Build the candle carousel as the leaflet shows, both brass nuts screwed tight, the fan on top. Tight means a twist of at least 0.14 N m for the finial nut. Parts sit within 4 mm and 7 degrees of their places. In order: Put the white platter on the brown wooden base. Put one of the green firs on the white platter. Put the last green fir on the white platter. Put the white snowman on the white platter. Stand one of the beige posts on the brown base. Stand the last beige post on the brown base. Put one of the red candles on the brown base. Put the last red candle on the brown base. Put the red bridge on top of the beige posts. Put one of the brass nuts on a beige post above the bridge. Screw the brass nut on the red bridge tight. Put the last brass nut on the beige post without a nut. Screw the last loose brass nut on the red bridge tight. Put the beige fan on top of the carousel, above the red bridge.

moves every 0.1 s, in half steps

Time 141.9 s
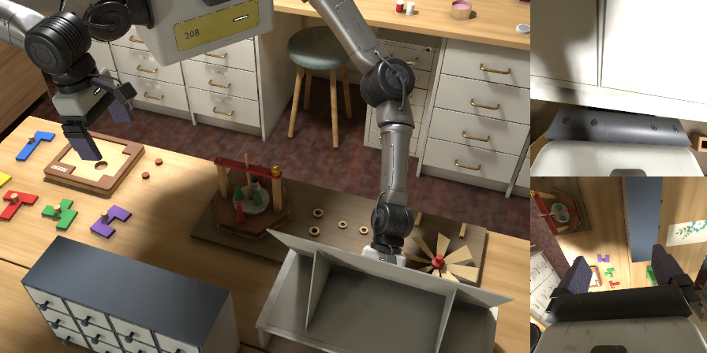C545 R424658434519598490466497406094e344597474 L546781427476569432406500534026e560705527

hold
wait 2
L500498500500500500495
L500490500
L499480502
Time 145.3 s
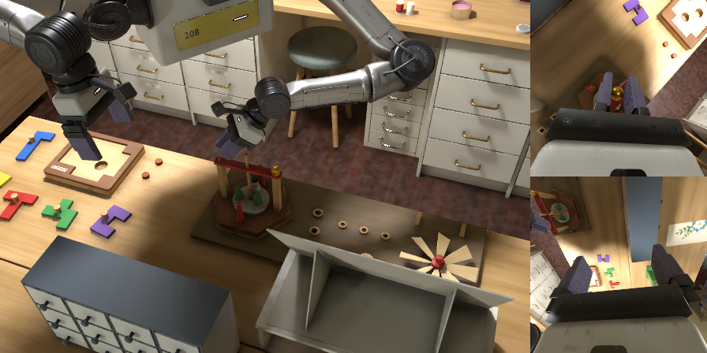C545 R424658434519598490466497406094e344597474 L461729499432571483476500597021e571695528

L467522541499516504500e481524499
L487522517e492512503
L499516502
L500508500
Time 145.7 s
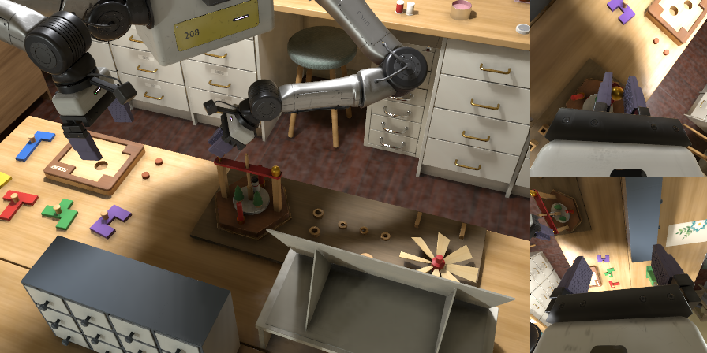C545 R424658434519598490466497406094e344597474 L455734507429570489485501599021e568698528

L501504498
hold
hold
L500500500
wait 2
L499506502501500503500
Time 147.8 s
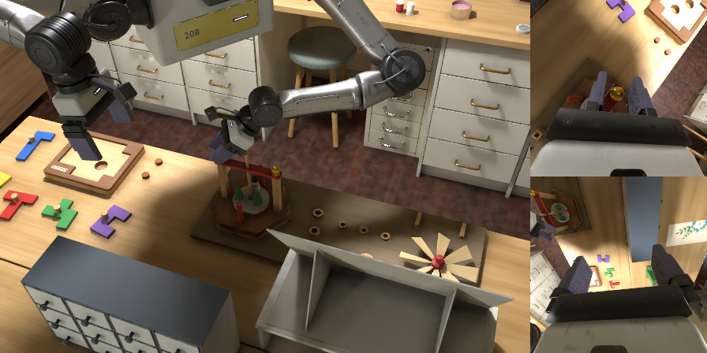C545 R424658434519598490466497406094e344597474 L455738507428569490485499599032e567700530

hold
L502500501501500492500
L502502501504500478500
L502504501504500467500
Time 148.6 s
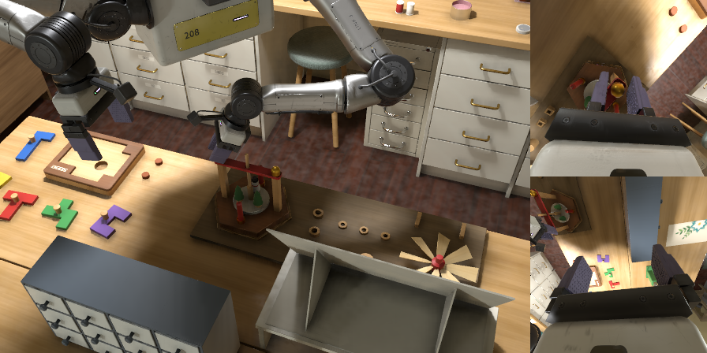C545 R424658434519598490466497406094e344597474 L456739507455589493485500599031e558696517

L506506500505500463500
L506506502505500463500
L506506502505500463500
L506504500505500463500
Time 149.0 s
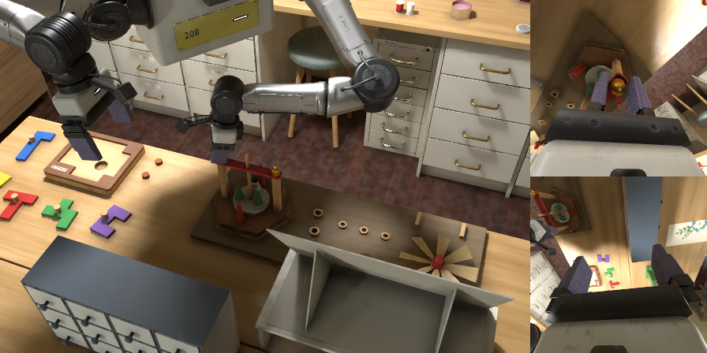C545 R424658434519598490466497406094e344597474 L457740507480598497485500599031e548691507

L508504501505500463500
L506504500504500472500
L503502499503500486500
hold
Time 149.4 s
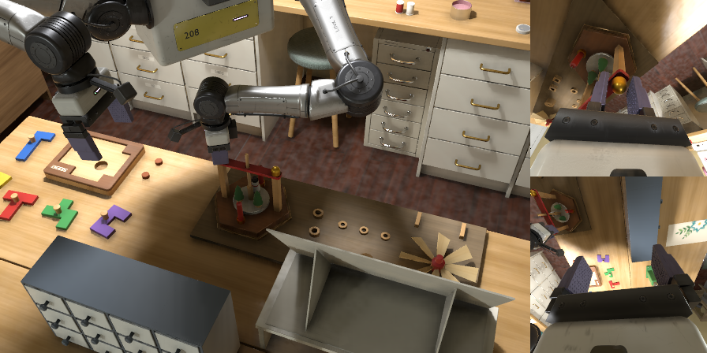C545 R424658434519598490466497406094e344597474 L458741507499600500485500599031e540689502

hold
hold
L500500500500500500483
hold
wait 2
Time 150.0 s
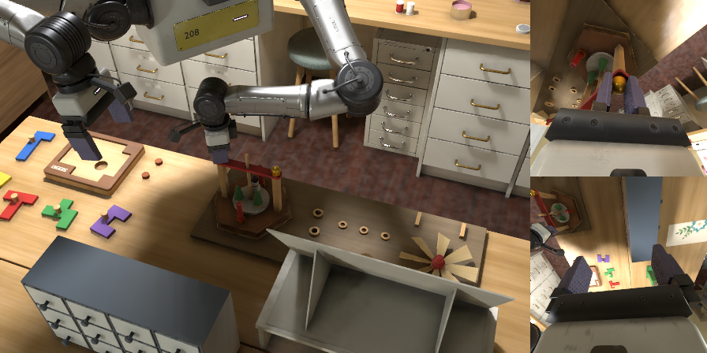C545 R424658434519598490466497406094e344597474 L458741507499600500485500599022e540689502

hold
hold
L500500500500524500492
L500500500500566500500
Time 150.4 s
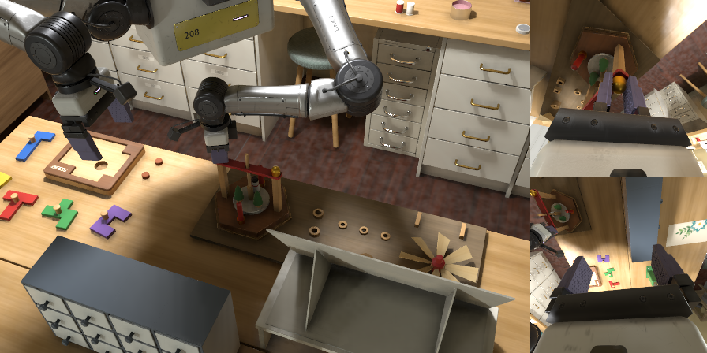C545 R424658434519598490466497406094e344597474 L458741507499600500497500600021e540688501

L500500500500598500500
L500500500500608500500
L500500500500608500500
L500500500500610500500
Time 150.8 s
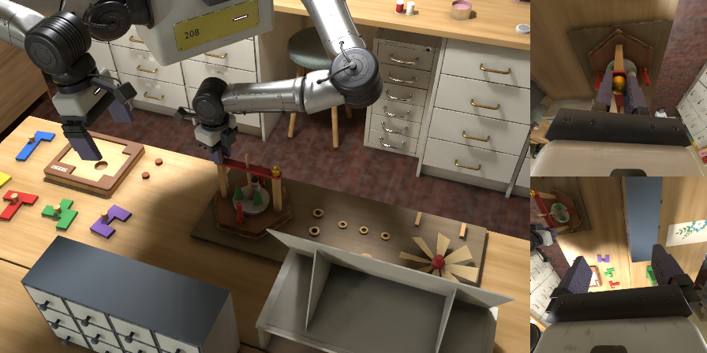C545 R424658434519598490466497406094e344597474 L458741507499600500568500573021e537677496

L500500500500610500500
L502500501501610498500
L502500501501608498500
L500500500501610498500
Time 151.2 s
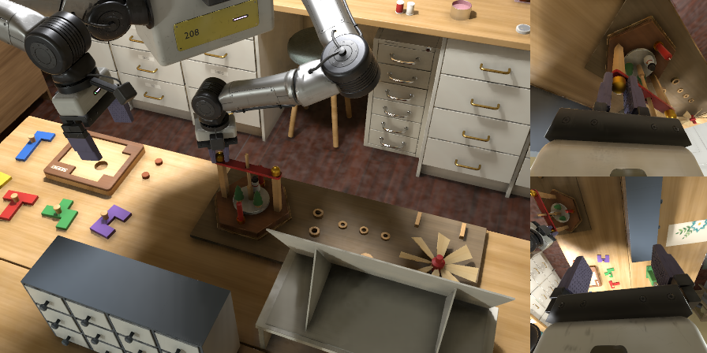C545 R424658434519598490466497406094e344597474 L458741507500600500600500502021e533666491

L500500500500610500500e479464488
L500500500500610500500e489482494
L502500501500610500500e500500500
L500500500498610499500e494494498
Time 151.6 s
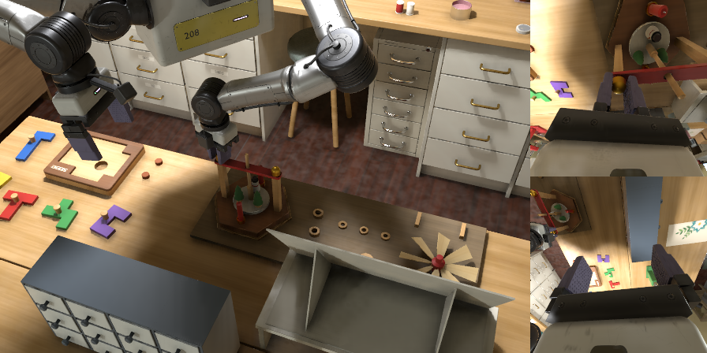C545 R424658434519598490466497406094e344597474 L458741507500600501571501429021e531662490

L500500500498608499500e498500499
L501500498500610500500e494492498
L501500498500586500500
L501500498498544499500
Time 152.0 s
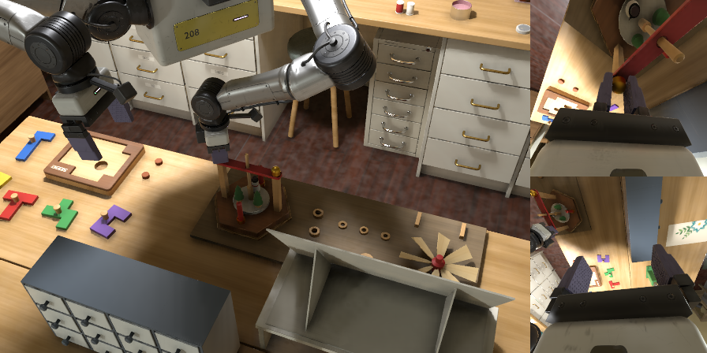C545 R424658434519598490466497406094e344597474 L458741507500600501515501401021e530659489

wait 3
L500500500500500500515
L500500500500500500508
hold
hold
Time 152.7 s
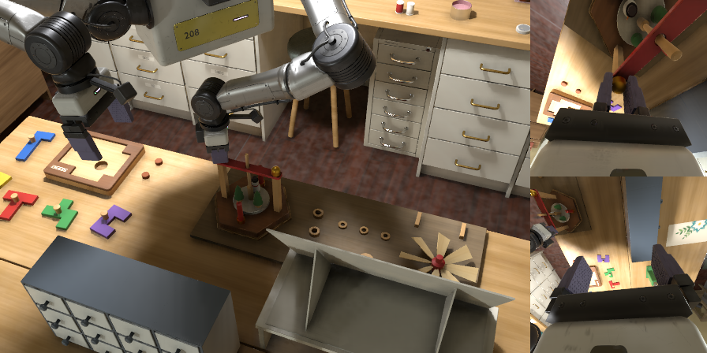C545 R424658434519598490466497406094e344597474 L458741507500600500510500400023e529659489

hold
hold
L500500500500476500500
L500500500500434500500
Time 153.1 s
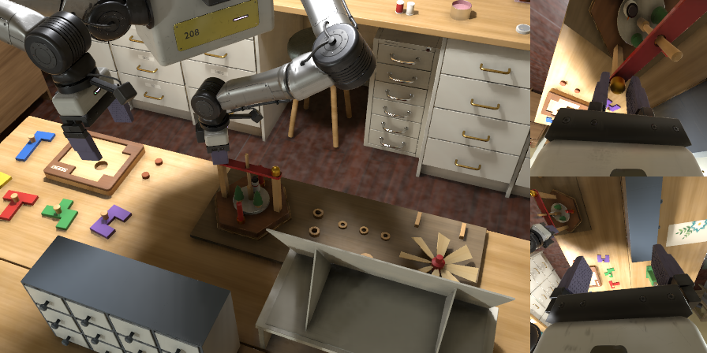C545 R424658434519598490466497406094e344597474 L458741507500600500516500401029e530659489

L500500500500402500500
L500500500500390500500
L500500500500388500500
L500500500500390500500
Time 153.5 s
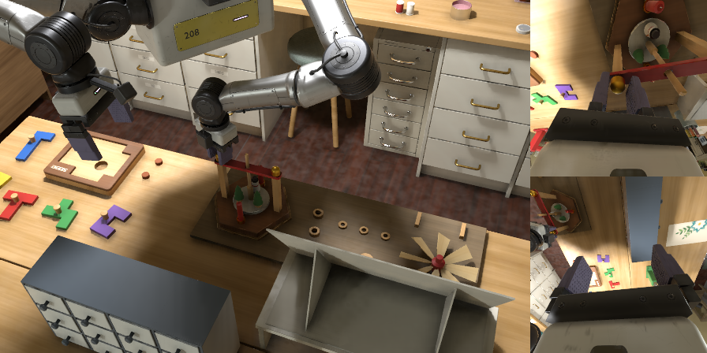C545 R424658434519598490466497406094e344597474 L458741507500600500579500439029e535669492

L500500500500390500500
L500500500500390500500e516558525
L500502500500390500500
L499502502500390500500
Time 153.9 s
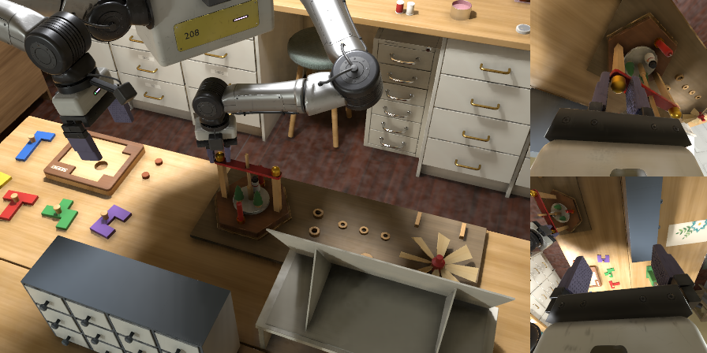C545 R424658434519598490466497406094e344597474 L458741507500600501599500514029e538681497

L500500500500390500500
L500500500500390500500
L500500500500390500500
L500500500500390500500
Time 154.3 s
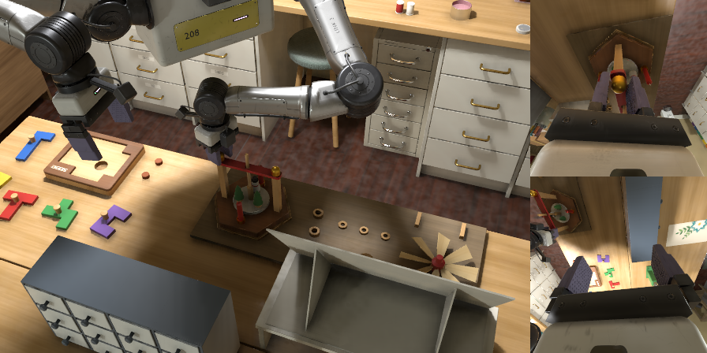C545 R424658434519598490466497406094e344597474 L458741507499600500558500581029e540692504

L500500500500390500500e500560540
L500500500500390500500
L499502502500390500500e494538528
L500502500501390498500e496514511
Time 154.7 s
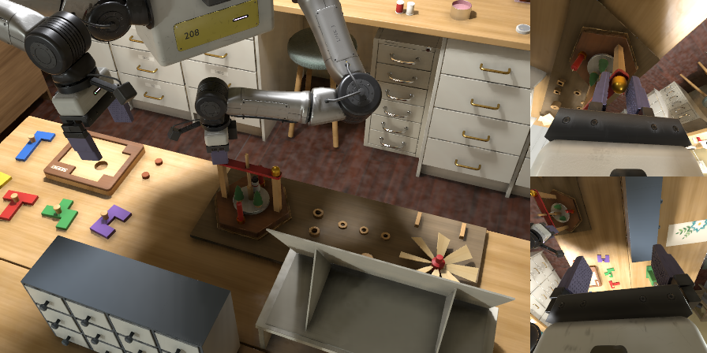C545 R424658434519598490466497406094e344597474 L458741507499600500482500598029e540703511

L500500500500390500500e496506505
L498500499498390499500e497502501
L500500500500390500500e499498497
L501500498500390500500e499498497
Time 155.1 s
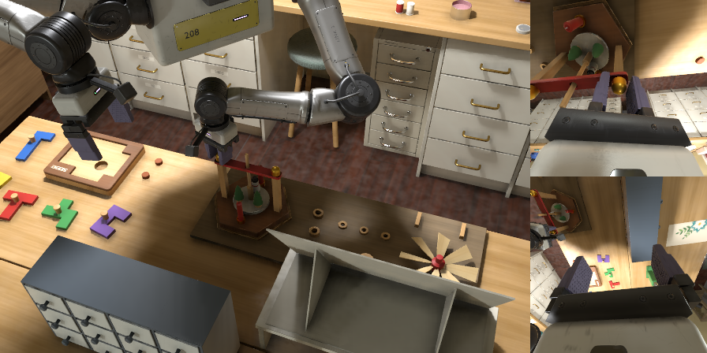C545 R424658434519598490466497406094e344597474 L458741507499600500417500555029e540703512

L502500501500390500500e499504502
L500500500500390500500e497502501
L500500500500390500500e499498497
L500500500500390500500e498498499
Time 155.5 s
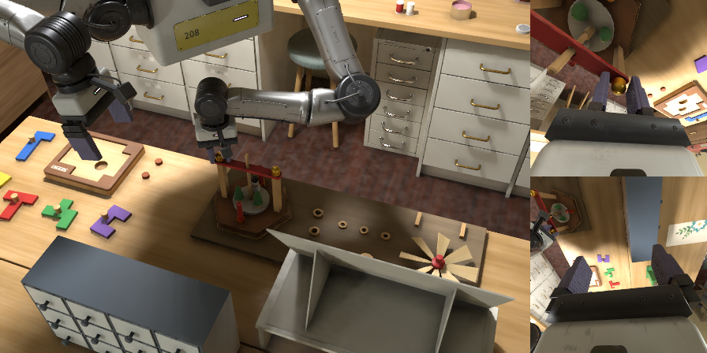C545 R424658434519598490466497406094e344597474 L458741507500600499402500478029e540704512

L499500502500390500500e498506506
L500500500500390500500
L500500500500414500500
L499500502500456500500
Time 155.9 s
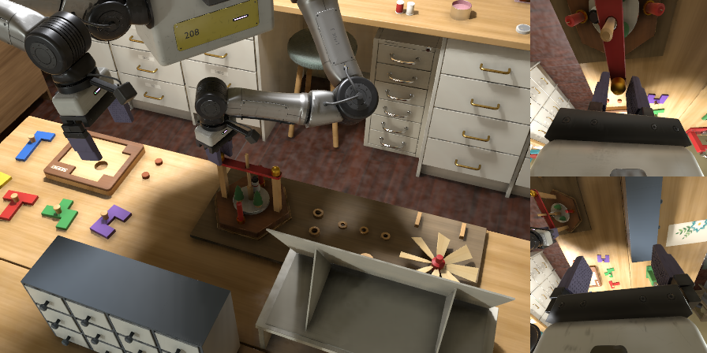C545 R424658434519598490466497406094e344597474 L458741507500600500443500418029e539708516

hold
hold
hold
L500500500500502500486
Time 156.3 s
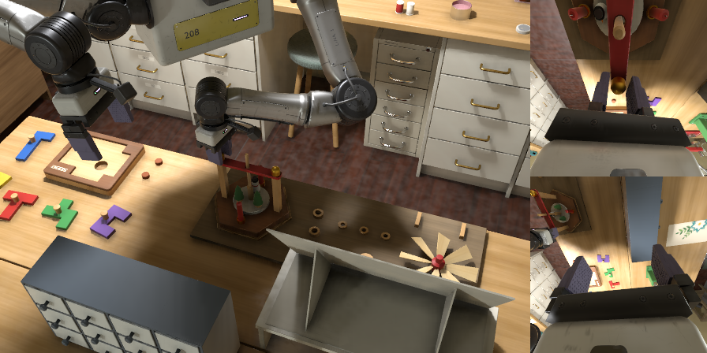C545 R424658434519598490466497406094e344597474 L458741507500600499447500415029e538709516

hold
hold
hold
hold
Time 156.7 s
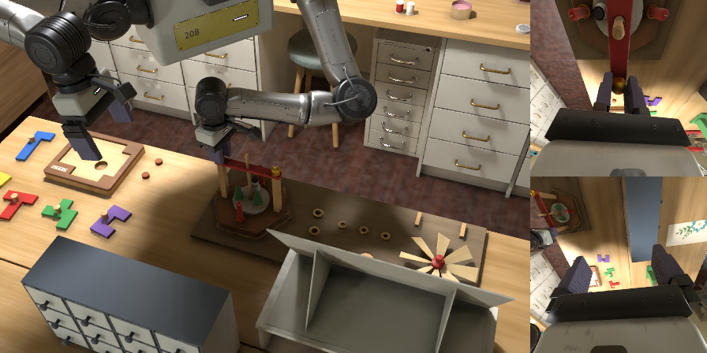C545 R424658434519598490466497406094e344597474 L458741507500600499447500415022e538709516

hold
L500500500500522500500
L500500500500564500491
L501500498500596500500
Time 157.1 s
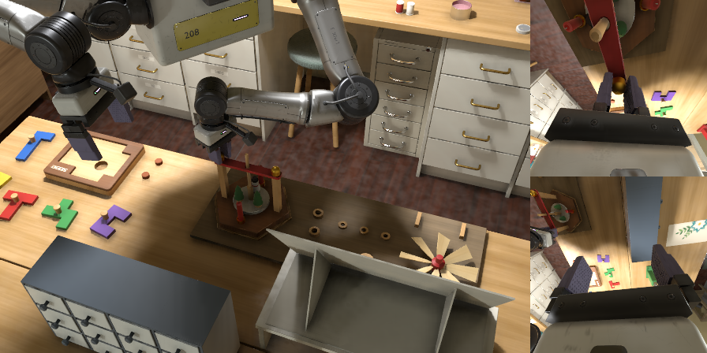C545 R424658434519598490466497406094e344597474 L458741507500600499424500435021e539706514

L501500498500606500500e509440454
L500500500500606500500
L500500500501606498500
L500500500501606498500
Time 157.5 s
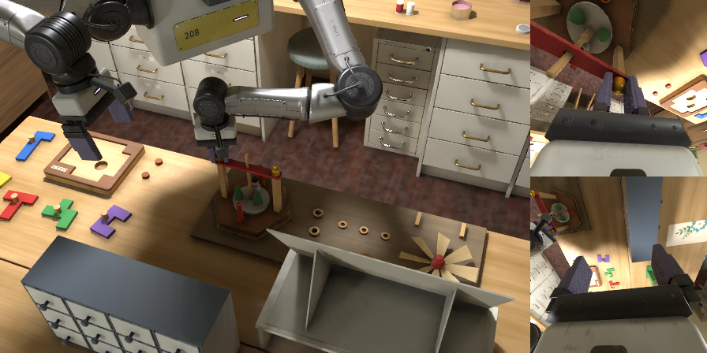C545 R424658434519598490466497406094e344597474 L458741507500600499400500507021e540694505

L500500500500606500500
L502500501500606500500
L502500501500606500500
L500500500501606498500e488442470
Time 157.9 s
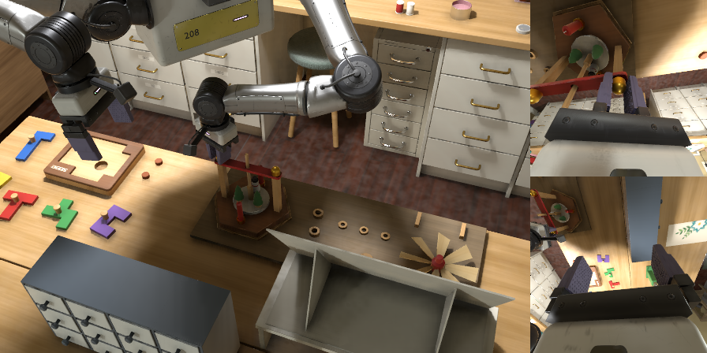C545 R424658434519598490466497406094e344597474 L458741507499600500433500575021e539683499

L501500498501608498500
L501500498500608500500
L502500501500606500500
L500500500498606499500
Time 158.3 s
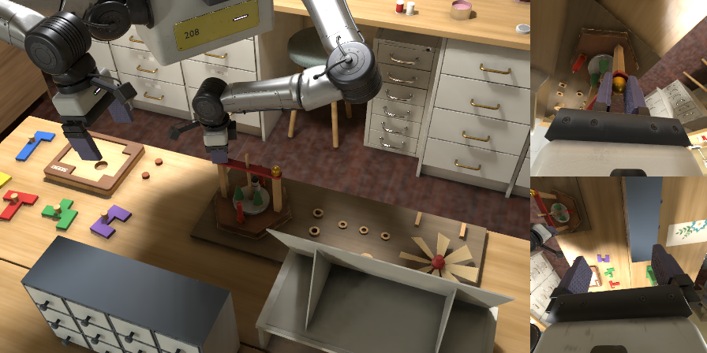C545 R424658434519598490466497406094e344597474 L458741507500600500505500600021e536672494

L500500500500606500500e478446479
L501500498500606500500
L501500498500606500500e483462487
L500500500500608500500e491484495
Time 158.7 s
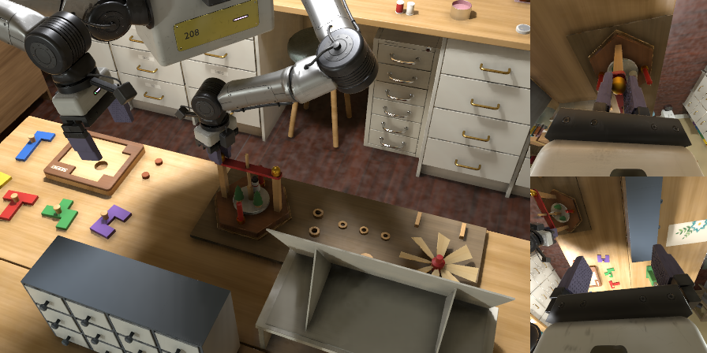C545 R424658434519598490466497406094e344597474 L458741507500600501574500568021e531662490

L500500500500608500500e496496499
L500500500500606500500e496496499
L500500500500606500500e497504501
L500500500500608500500e500500500
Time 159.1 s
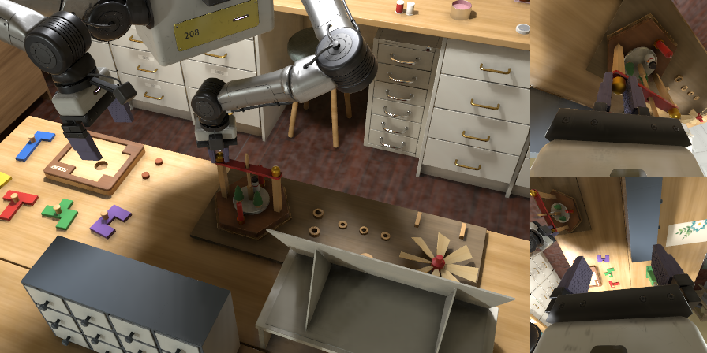C545 R424658434519598490466497406094e344597474 L458741507500600501600500496021e531662490

L500500500500608500500e504506501
L500500500500606500500e496496499
L500500500498606499500e498500499
L501500498498606499500e500502500
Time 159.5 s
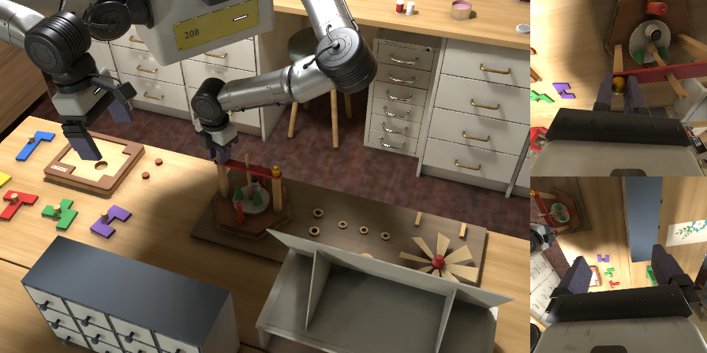C545 R424658434519598490466497406094e344597474 L458742507500600500575500434021e531662490

L502500501500606500500e502502501
L503500499500584500500
L500500500498542499500
L500500500499512497500
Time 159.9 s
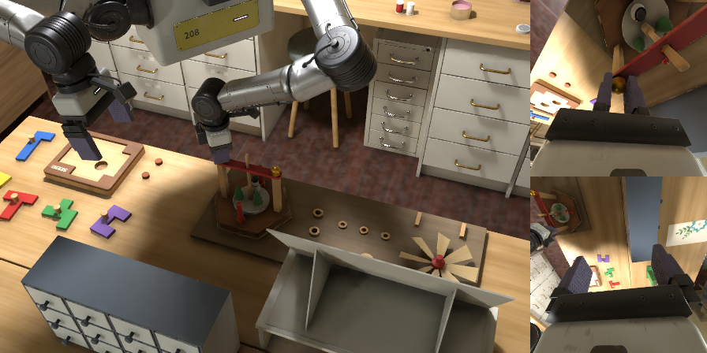C545 R424658434519598490466497406094e344597474 L458742507500600500527500404021e530661489

hold
L501500498500500500500
hold
hold
L500500500498500499515
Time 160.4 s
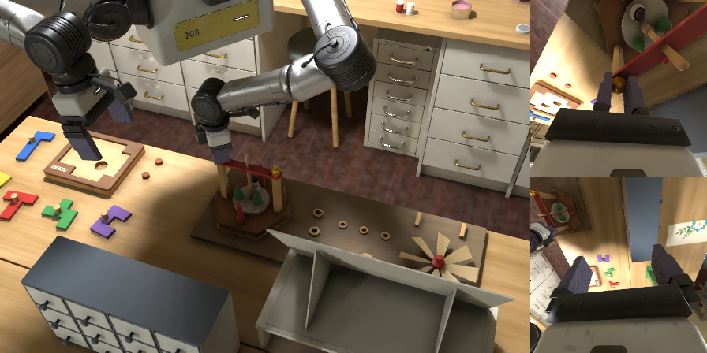C545 R424658434519598490466497406094e344597474 L458742507500600501527500404021e530660489

L500500500498500499508
hold
L501500498500500500500
hold
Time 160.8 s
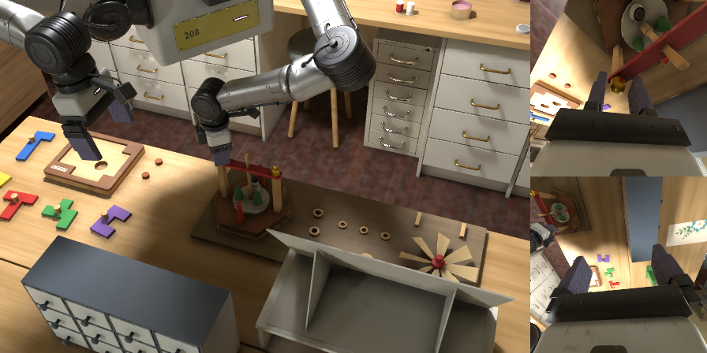C545 R424658434519598490466497406094e344597474 L458742507501600500527500404036e530660489

hold
hold
hold
L500500500500476500500
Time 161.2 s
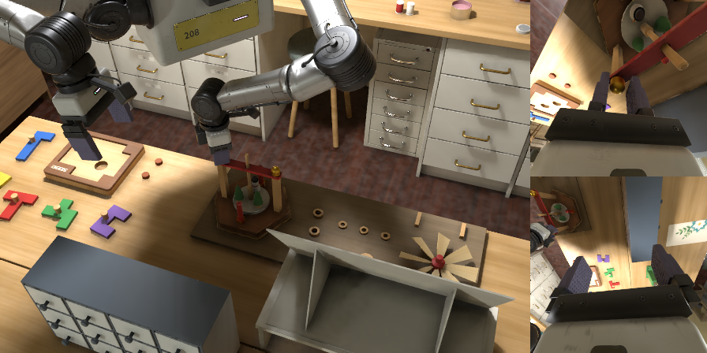C545 R424658434519598490466497406094e344597474 L458742507501600500528500404029e530660489

L500500500500436500500
L499500502500404500500
L499500502500394500500
L500502500500394500500
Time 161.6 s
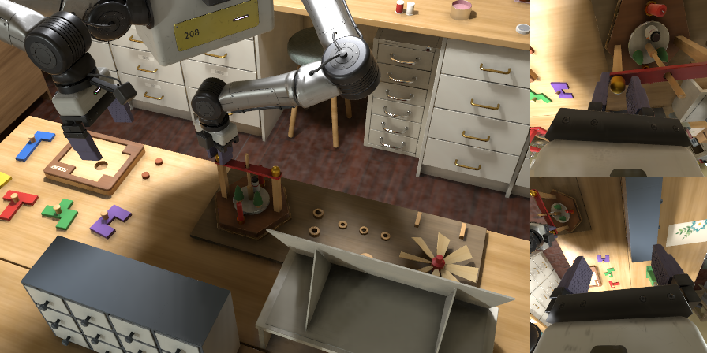C545 R424658434519598490466497406094e344597474 L458741507500600500582500443029e534668492

L500500500500394500500e521556523
L500500500500392500500
L500500500500392500500
L500502500500394500500
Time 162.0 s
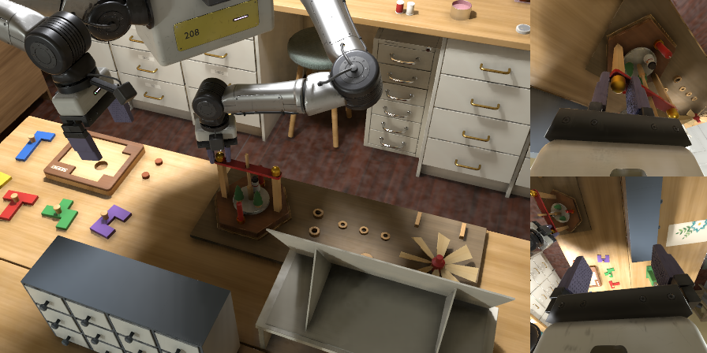C545 R424658434519598490466497406094e344597474 L458741507500600501598500518029e538679497

L500502500500394500500
L500500500498394499500
L500500500498394499500
L499500502500394500500
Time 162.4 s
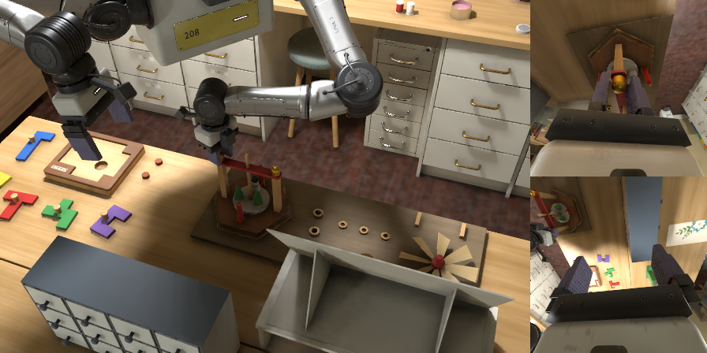C545 R424658434519598490466497406094e344597474 L458742507500600500558500582029e540690502

L499500502500394500500e502560539
L500500500500392500500
L498502499500392500500
L501502498500394500500e495534524
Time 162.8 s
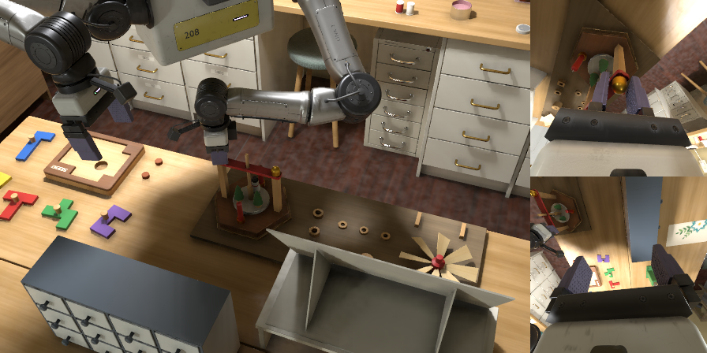C545 R424658434519598490466497406094e344597474 L458742507499600501483499599029e540702511

L500500500498394499500e498514510
L501498498498394499500e499504502
L499500502500394500500e498500499
L500500500500394500500e500496496
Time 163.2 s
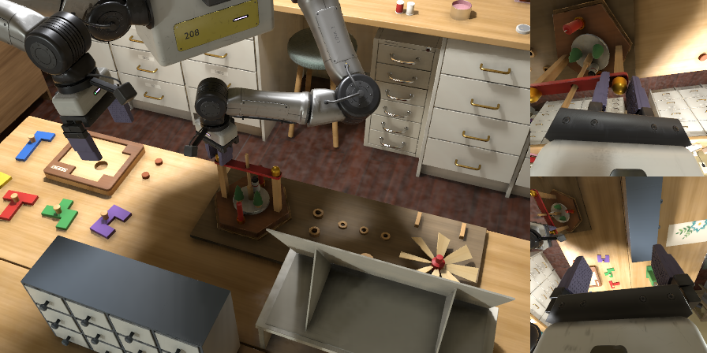C545 R424658434519598490466497406094e344597474 L458742507500600500419500559029e540704512

L500500500500392500500e499496497
L500500500500392500500e499502502
L500500500500394500500e499502502
L500500500500394500500e499496497
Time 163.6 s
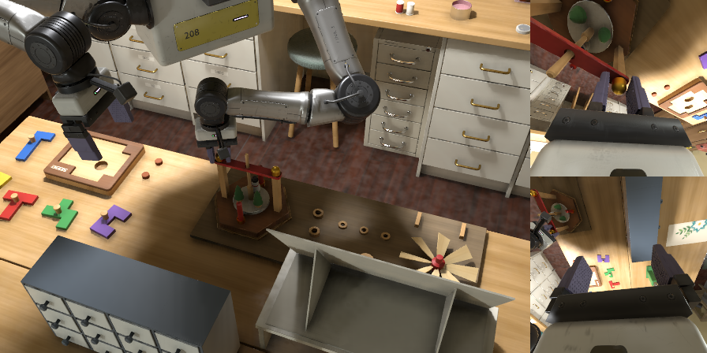C545 R424658434519598490466497406094e344597474 L458742507500600499401500485029e540704512

L500500500500394500500e499498497
L500500500500392500500e499506504
L500500500500392500500
L500500500500416500500
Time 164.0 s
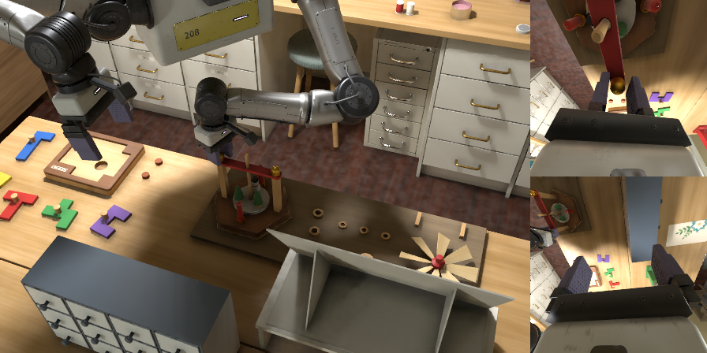C545 R424658434519598490466497406094e344597474 L458742507500600500440500420029e539706514

L499502502500458500500
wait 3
L500500500500500500485
hold
hold
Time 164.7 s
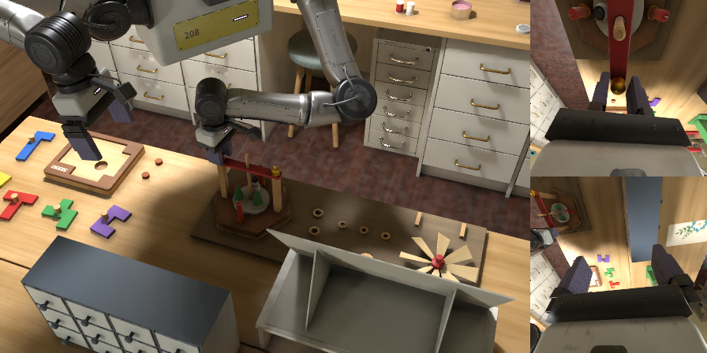C545 R424658434519598490466497406094e344597474 L458742507500600499448500414029e538709516

hold
hold
hold
L500500500500524500500
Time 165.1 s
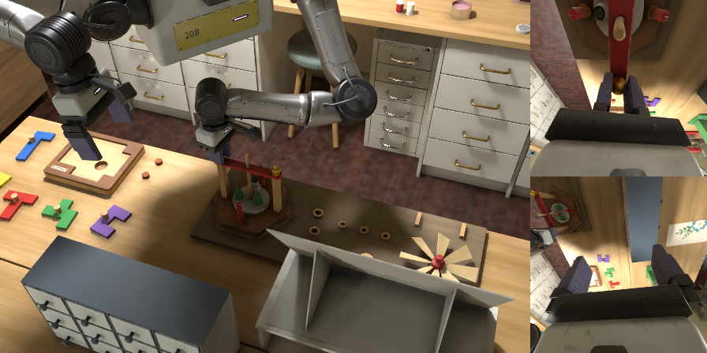C545 R424658434519598490466497406094e344597474 L458742507500600499447500415021e538709516

L500500500500566500492e508460467
L500500500500596500500
L500500500500606500500
L500500500500606500500
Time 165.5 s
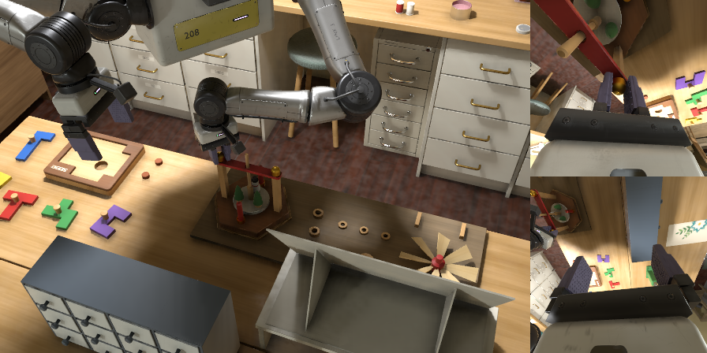C545 R424658434519598490466497406094e344597474 L458742507500600499405500468021e540700509

L500500500500606500500
L500500500501606498500
L500500500501606498500
L502500501500606500500
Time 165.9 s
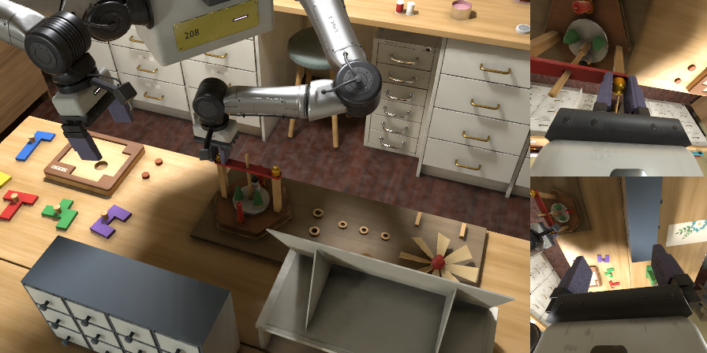C545 R424658434519598490466497406094e344597474 L458742507500600499410500543021e539689502

L502500501500608500500e490440469
L502500501501608498500
L501500498501608498500
L501500498500606500500
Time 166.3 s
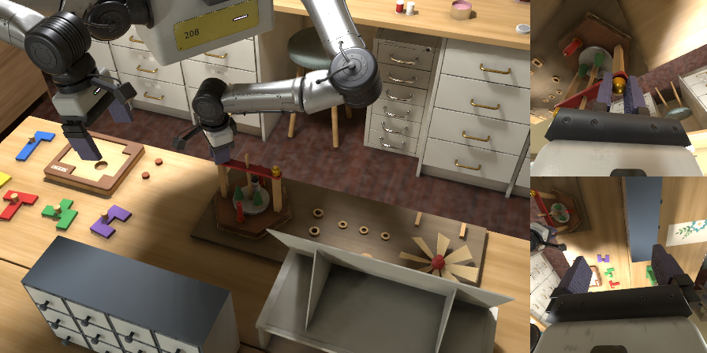C545 R424658434519598490466497406094e344597474 L458742507500600500467500594021e537677495

L501500498500606500500
L500500500500606500500
L500500500500606500500
L500500500500606500500e475444480
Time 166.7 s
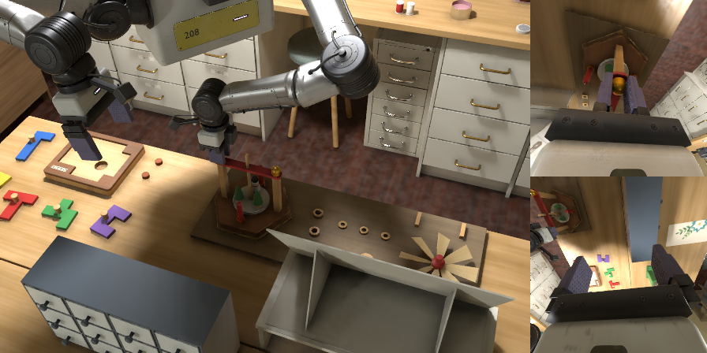C545 R424658434519598490466497406094e344597474 L458742507500600501542500591021e533667491

L501500498500608500500e482460487
L501500498500608500500e491484495
L500500500500606500500e502504501
L500500500500606500500e500502500
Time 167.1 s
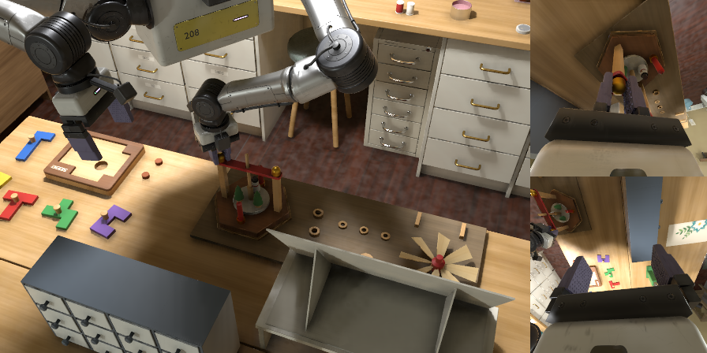C545 R424658434519598490466497406094e344597474 L458742507500600501594500535021e531662490

L500500500500606500500e502504501
L500500500500608500500e494494498
L502500501500608500500e498498499
L500500500500608500500e500500500
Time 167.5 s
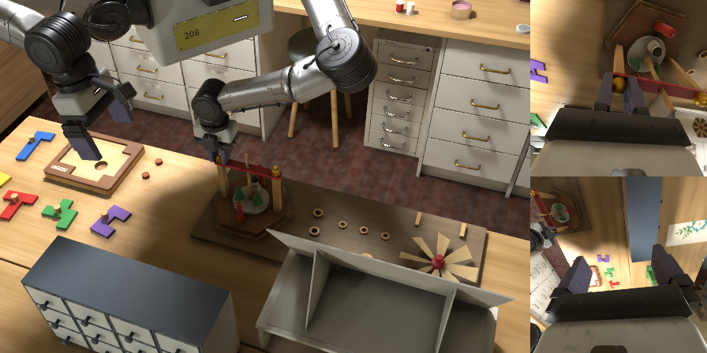C545 R424658434519598490466497406094e344597474 L458742507500600501591501459021e531662490

L500500500498606499500e500502500
L500500500498606499500e499508502
L500500500500606500500e496496499
L502500501500584500500
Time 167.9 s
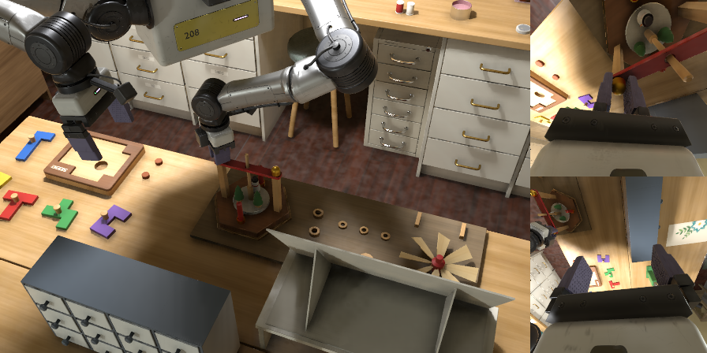C545 R424658434519598490466497406094e344597474 L458742507500600500538500407021e531662490

L501500498500544500500
hold
hold
hold
L500500500499498497514
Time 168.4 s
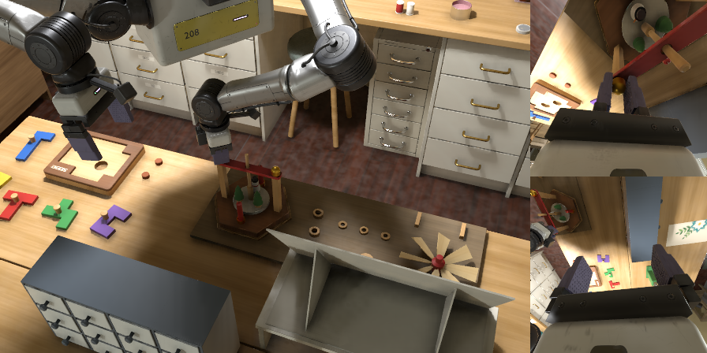C545 R424658434519598490466497406094e344597474 L458742507500600501527501404021e530660489

L500500500499500497508
hold
L500500500500500500500
hold
